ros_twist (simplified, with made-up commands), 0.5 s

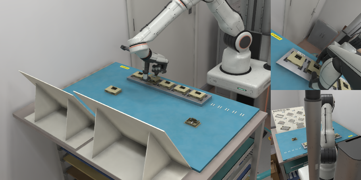R 434 -286 46, -3 -7 -100, -100 0 3, 25, tips 24 35 155, 24 98 157, 9 64 90, -14 61 80, -31 59 73. Base. Camera 1663 766 904, -62 -60 -50, -66 74 -7

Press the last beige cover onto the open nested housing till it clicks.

twist: {linear: {x: 0.003, y: -0.002, z: -0.018}, angular: {x: -0.01, y: 0.00, z: 0.00}}
gripper: {position: 0.010}
thumb: {thumb_x: 0.000, thumb_y: 0.000, thumb_z: 0.000}
index: {index_x: 0.000, index_y: 0.000, index_z: 0.000}
middle: {middle_x: 0.000, middle_y: 0.000, middle_z: 0.000}
ring: {ring_x: 0.000, ring_y: 0.000, ring_z: 0.000}
little: {little_x: 0.000, little_y: 0.000, little_z: 0.000}
cmd_vel: {linear: {x: 0.000, y: 0.000}, angular: {z: 0.000}}
